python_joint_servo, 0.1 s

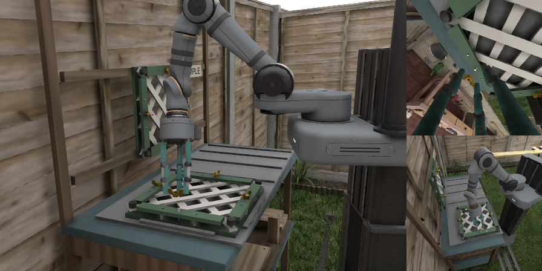R joints -16 26 38 131 44 31 113, 478 103 111, -4 37 -93, -2 -93 -37, 49. Torso joints 865. Base. Camera 298 1010 476, 11 -97 -22, -99 -11 -1
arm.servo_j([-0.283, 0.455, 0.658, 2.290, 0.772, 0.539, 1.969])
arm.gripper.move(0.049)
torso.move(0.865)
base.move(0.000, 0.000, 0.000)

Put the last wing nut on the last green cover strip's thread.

arm.servo_j([-0.253, 0.429, 0.713, 2.249, 0.720, 0.585, 1.954])
arm.gripper.move(0.044)
